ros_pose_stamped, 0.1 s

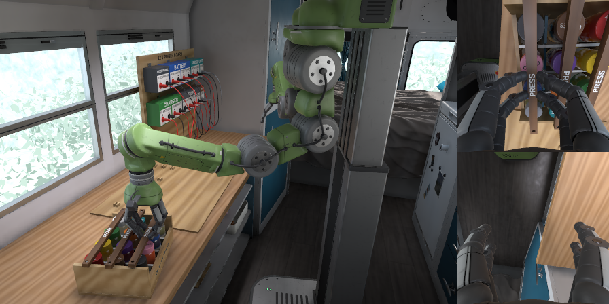R 151 -594 170, 0 0 -100, 100 2 0, 126, tips 18 -74 147, 18 74 147, -18 74 147, -18 -74 147. L 487 358 117, 0 0 -100, 100 1 0, 11, tips 19 11 146, 18 -15 147, -18 -13 147, -18 13 146. Base. Camera 169 1059 634, 13 -92 -37, -99 -14 0
right_pose: {position: {x: 0.1505, y: -0.5942, z: 0.1696}, orientation: {x: -0.699, y: -0.715, z: -0.001, w: 0.002}}
right_gripper: {position: 0.1261}
right_thumb: {thumb_x: 0.0184, thumb_y: -0.0739, thumb_z: 0.1467}
right_index: {index_x: 0.0184, index_y: 0.0737, index_z: 0.1467}
right_middle: {middle_x: -0.0184, middle_y: 0.0737, middle_z: 0.1467}
right_ring: {ring_x: -0.0184, ring_y: -0.0737, ring_z: 0.1467}
left_pose: {position: {x: 0.4866, y: 0.3585, z: 0.1166}, orientation: {x: -0.702, y: -0.712, z: 0.000, w: 0.001}}
left_gripper: {position: 0.0106}
left_thumb: {thumb_x: 0.0186, thumb_y: 0.0114, thumb_z: 0.1465}
left_index: {index_x: 0.0184, index_y: -0.0152, index_z: 0.1465}
left_middle: {middle_x: -0.0184, middle_y: -0.0132, middle_z: 0.1467}
left_ring: {ring_x: -0.0184, ring_y: 0.0134, ring_z: 0.1462}
base: {forward: 0.0000, left: 0.0000, turn_left: 0.000}

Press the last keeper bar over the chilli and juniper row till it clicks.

right_ring: {ring_x: -0.0184, ring_y: -0.0736, ring_z: 0.1467}
left_pose: {position: {x: 0.4860, y: 0.3585, z: 0.1116}, orientation: {x: -0.702, y: -0.712, z: 0.000, w: 0.001}}
left_gripper: {position: 0.0000}
left_thumb: {thumb_x: 0.0185, thumb_y: -0.0011, thumb_z: 0.1412}
left_index: {index_x: 0.0184, index_y: 0.0019, index_z: 0.1393}
left_middle: {middle_x: -0.0184, middle_y: 0.0050, middle_z: 0.1392}
left_ring: {ring_x: -0.0184, ring_y: -0.0032, ring_z: 0.1391}
